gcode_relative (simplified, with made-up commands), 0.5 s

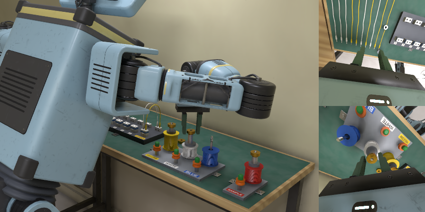R 389 -218 109, 0 0 -100, -75 66 0, 37. L 360 365 161, -1 0 -100, 0 -100 0, 39. Base. Camera -641 -1011 605, 70 64 -30, 68 -73 3

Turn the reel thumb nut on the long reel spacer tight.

T1 G91 G1 X0.3 Y-0.1 Z0.0 A-0.1 B-0.2 C56.1 S36.9
